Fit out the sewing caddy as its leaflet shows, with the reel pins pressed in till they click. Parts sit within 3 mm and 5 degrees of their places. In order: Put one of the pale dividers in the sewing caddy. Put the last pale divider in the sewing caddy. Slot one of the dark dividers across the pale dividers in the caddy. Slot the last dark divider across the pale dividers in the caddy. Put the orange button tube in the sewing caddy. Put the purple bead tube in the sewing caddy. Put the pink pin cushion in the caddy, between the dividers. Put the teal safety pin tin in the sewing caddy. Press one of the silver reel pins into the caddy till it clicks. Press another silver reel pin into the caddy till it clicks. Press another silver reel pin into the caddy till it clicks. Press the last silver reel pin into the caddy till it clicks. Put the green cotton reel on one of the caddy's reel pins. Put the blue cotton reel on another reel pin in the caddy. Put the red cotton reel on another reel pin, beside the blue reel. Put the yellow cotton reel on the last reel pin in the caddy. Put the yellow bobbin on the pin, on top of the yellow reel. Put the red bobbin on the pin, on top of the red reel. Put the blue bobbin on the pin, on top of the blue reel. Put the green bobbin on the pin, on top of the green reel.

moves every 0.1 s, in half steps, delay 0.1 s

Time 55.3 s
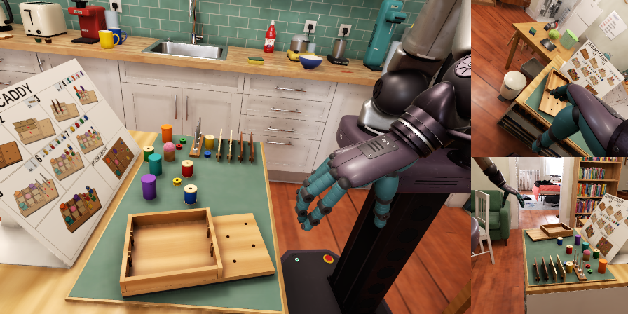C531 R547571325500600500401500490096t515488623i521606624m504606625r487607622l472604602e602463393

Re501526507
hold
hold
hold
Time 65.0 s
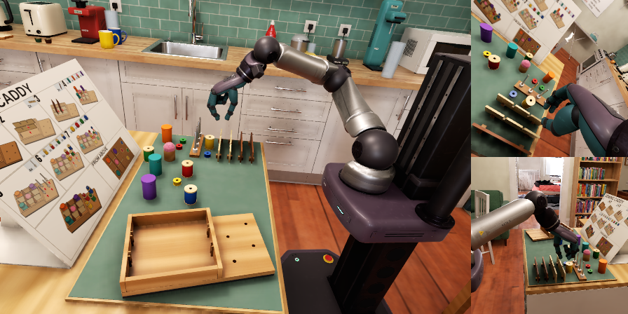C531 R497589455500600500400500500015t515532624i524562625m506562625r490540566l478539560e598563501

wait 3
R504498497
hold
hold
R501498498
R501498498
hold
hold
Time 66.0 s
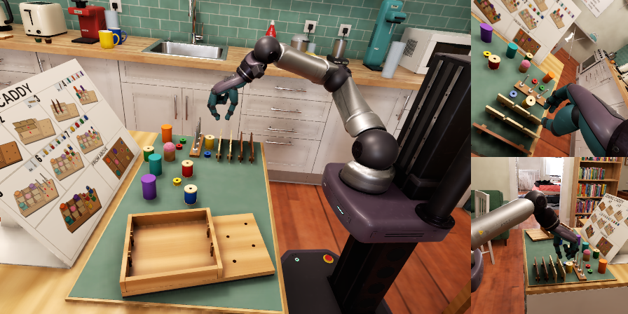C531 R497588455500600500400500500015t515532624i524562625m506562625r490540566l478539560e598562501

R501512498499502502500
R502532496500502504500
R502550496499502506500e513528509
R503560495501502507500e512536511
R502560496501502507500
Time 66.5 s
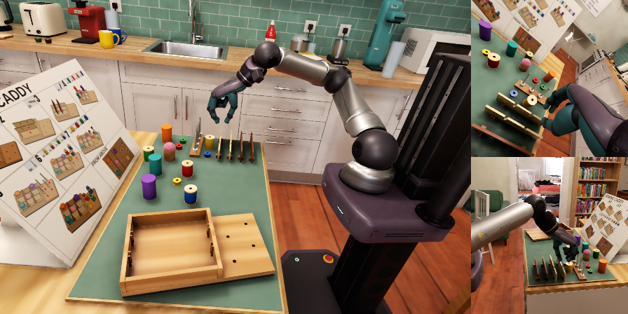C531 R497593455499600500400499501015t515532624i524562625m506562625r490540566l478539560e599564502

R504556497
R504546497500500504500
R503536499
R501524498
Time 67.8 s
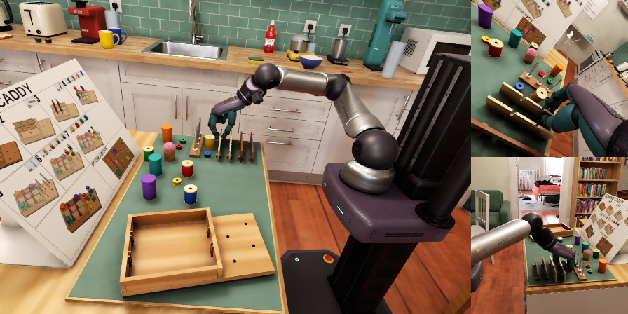C531 R497605454495600500400495501004t515538625i524557625m506557625r490540566l478539560e601571503

Rt500505500i500495500m500495500
Rt500505498i500499499m500498499
Rt501513495i499495498m500495497r500501498l501501498
Rt502521491i498492496m499492495r500500497
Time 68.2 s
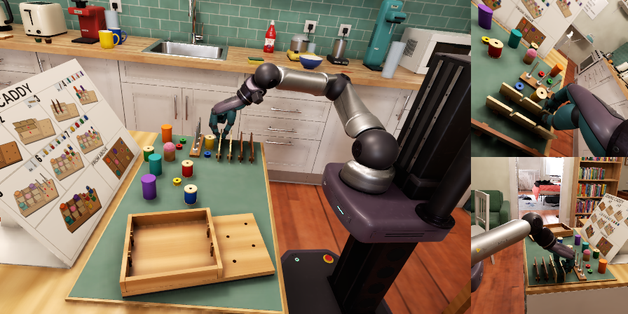C531 R497605454495600500400495501001t515539625i524555626m506555626r490540566l478539560e601571503

Rt503523490i497490496m499490494l501501497
R501494498i497489496m499489494r500500497
R501484498t503521491r500500497l500500498
R501470498r500500497l500500498e496490498
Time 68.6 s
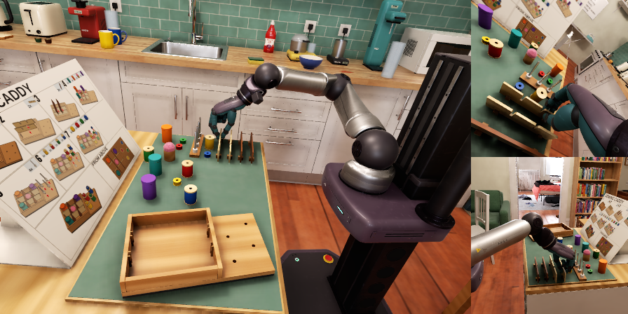C531 R497605454495600500400495501000t515541624i523554626m506554625r490540562l479540557e601571503

R501458498r500500497l500500498e496482495
R501448494e492478494
R500442487r500501497l500501498e489470492
R500444475e482468491
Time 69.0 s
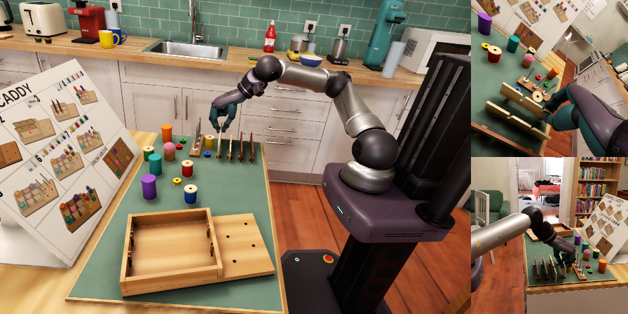C531 R497598454495600500400495501000t515541624i523554626m507554625r490540559l479540554e601568503

R496454469e478470490
R495466470r500501498l500501498e480476491
R498482478
hold
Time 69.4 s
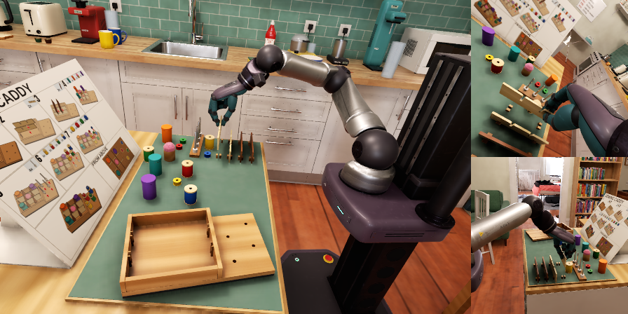C531 R496591450495600500400495501000t515541624i523554626m507554625r490541557l478541552e598563501

Ri498489495r499501499
R503498499
hold
hold
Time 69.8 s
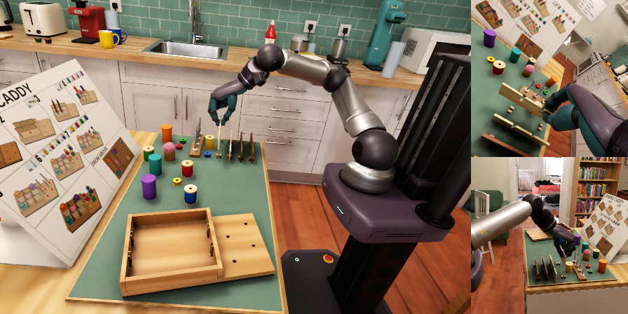C531 R496591449495600500400495501000t515541624i524554625m507554625r490542556l478542551e597562501

hold
hold
R502500501
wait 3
R496498478500492500500
R490498454502480501500
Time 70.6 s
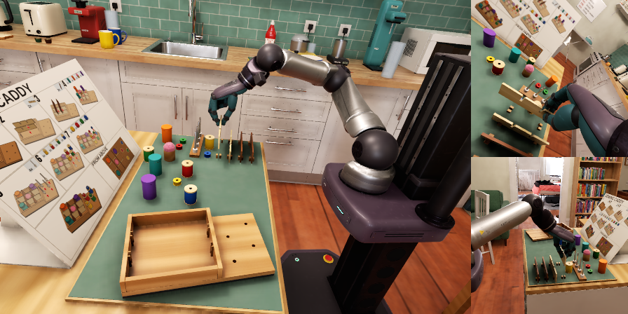C531 R497591449495600500400495501000t515541624i524554625m507554625r490542556l478542551e597563501

R486498424501468503500e451506494
R482498406501460503500e438514494
R481498395499454502500e426516490
R479498391499452502500e420516484
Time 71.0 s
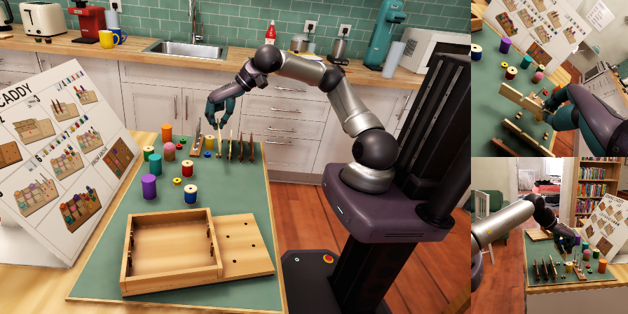C531 R494591440494600500401494487000t515541624i524554625m507554625r490542556l478542551e591563500

R479496391501452503500e416516480
R480498389501452503500
R478496388501450503500
R478498388499450502500e410518465
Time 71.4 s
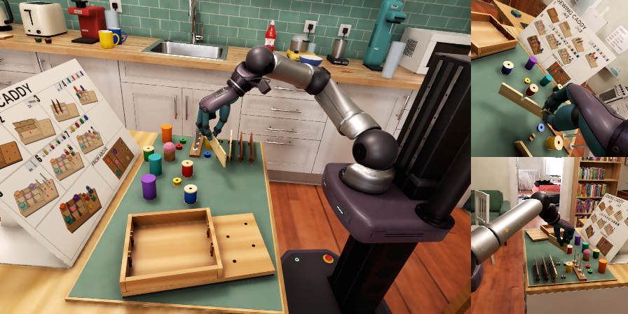C531 R491590422494600498408493461000t515541624i524554625m507554625r490542556l478542551e577566497

R478498388498450504500e407518457
R480498389498452504500e409520454
R480498389500452504500e410518448
R480498389501452503500e409518440
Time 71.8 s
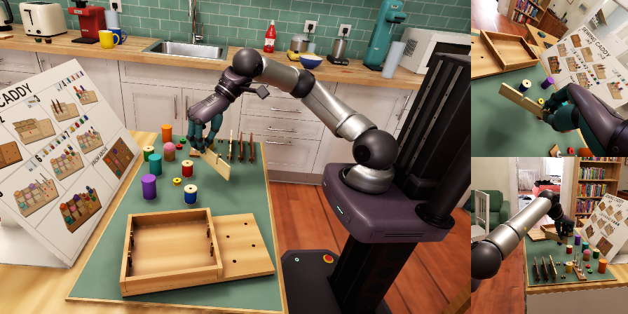C531 R487590404493600496423492437000t515541624i524554625m507554625r490542556l478542551e562568491

R480498389501452503500e410518434
R480496389501452503500e411516425
R480496389499450502500e415516421
R480498389499450502500e417516413
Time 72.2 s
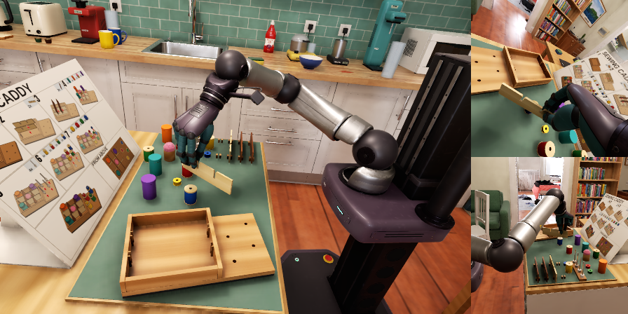C531 R483590386493600495443492418000t515541624i524554625m507554625r490542556l478542551e548570480

R480498389498450504500e419518405
R480498389500452504500e426518401
R479498391500452504500e430512393
R480498389501452503500e438512387
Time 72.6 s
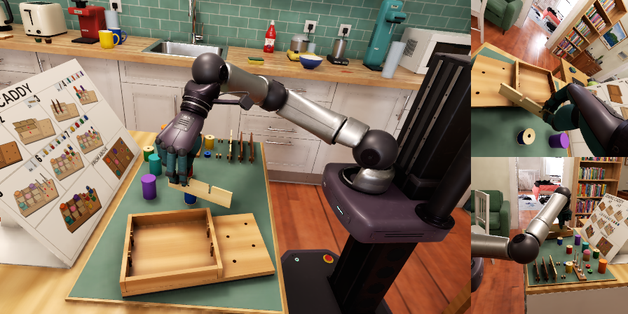C531 R479590367494600493468491406000t515541624i524554625m507554625r490542556l478542551e534573466

R479498391501452503500e442506376
R480496389499452502500e448506368
R478496393498452504500e458502366
R479496396498454504500e467498362
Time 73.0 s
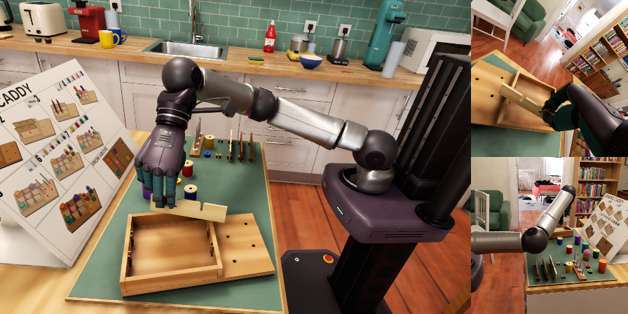C531 R475590349495600492495492400000t515541624i524554625m507554625r490542556l478542551e525574446

R483498409500460504500e477492372
R488498425501468503500e489490390
R493498453501480503500e496492427
hold
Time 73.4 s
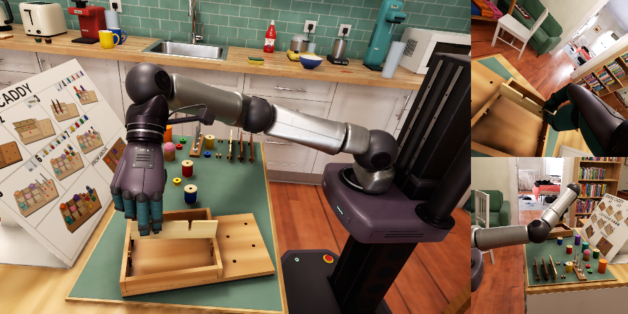C531 R472589333495599491519492402000t515541624i524554625m507554625r490542556l478542551e520574425

hold
hold
hold
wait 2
R503498504
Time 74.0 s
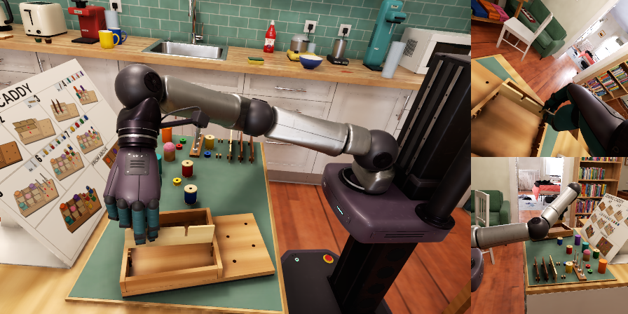C531 R471589330495599491523492403000t515541624i524554625m507554625r490542556l478542551e520573421

R502498505
hold
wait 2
Rt504521491r500501500
R504498502500498500500e504480502
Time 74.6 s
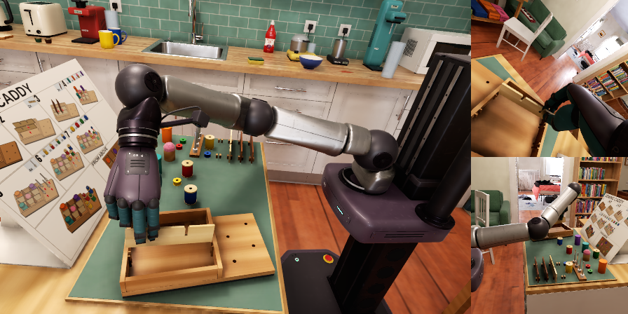C531 R471589331495599491523492403000t515541624i524554625m507554625r490542556l478542551e520573421

Re508458506
Re514442512
R501496503e518436509
Re520434506
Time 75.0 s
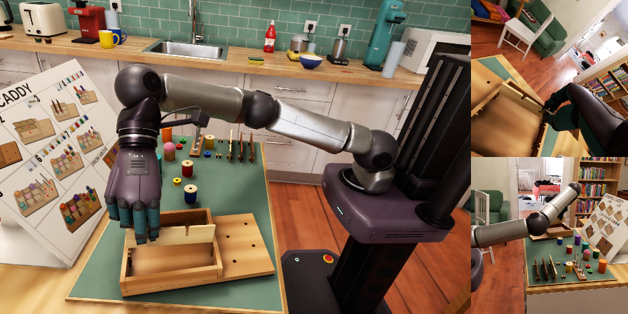C531 R471589331495599491524492403000t515541624i524554625m507554625r490543556l478542551e521568422

Re521434500
Re522436496
Re524438490
Re525440486
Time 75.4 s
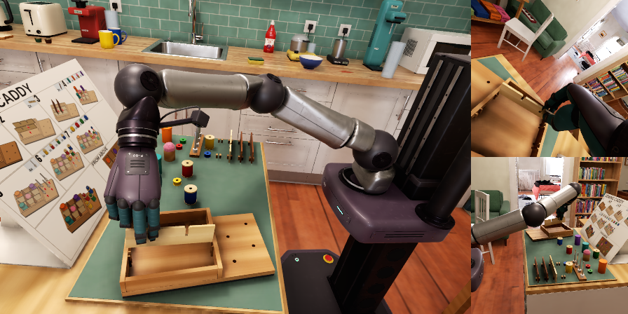C531 R471589331495599491524492403000t515541624i524554625m507554625r490543556l478542551e524557423

Re526444480
Re526446477
Re528450474
Re528452469
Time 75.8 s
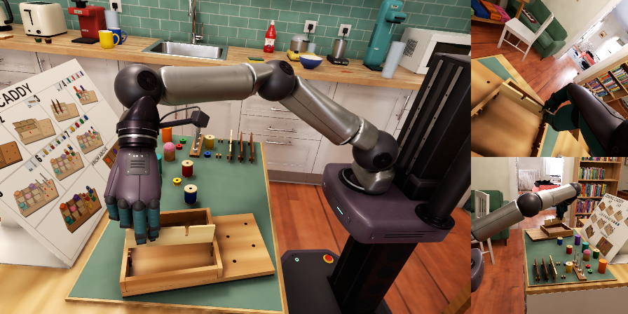C531 R471589331495599491524492403000t515541624i524554625m507554625r490543556l478542551e529547420

Re528456465
Re527460462
Re525464461
hold
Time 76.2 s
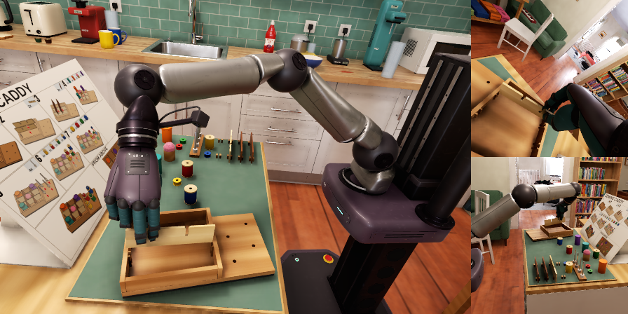C531 R471589331495599491524492403000t515541624i524554625m507554625r490543556l478542551e533540415

hold
hold
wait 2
R503500504
R503504504500502500500
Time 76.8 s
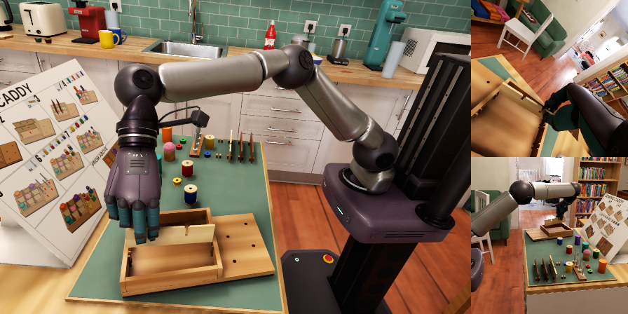C531 R471589331495599491524492403000t515541624i524554625m507554625r490543556l478542551e536536412

R502508505
R502510505498504499500
R502510505498506499500
R502510505500508500500
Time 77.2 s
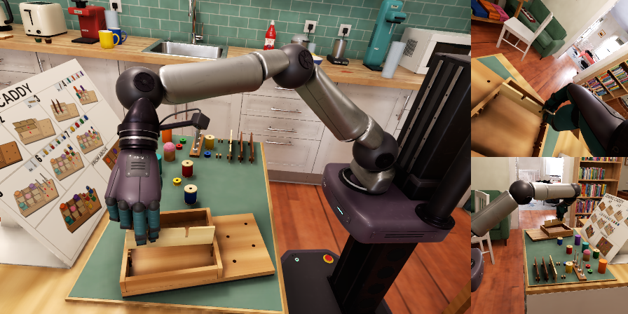C531 R471591331495599490523492403000t515541624i524554625m507554625r490543556l478542551e536536413

R502510505500508500500
R502506505499510502500
R502502505498506504500
R502498501498494504500
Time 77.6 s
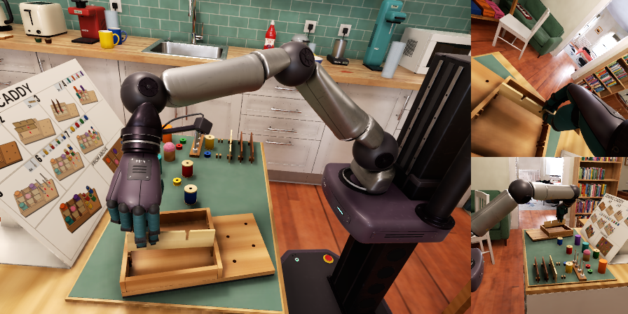C531 R471593332495599490518491402000t515541624i524554625m507554625r490543556l478542551e536535414

R505498496498480504500
R503500495499480502500
R504500497500490500500
R503502504502504496500
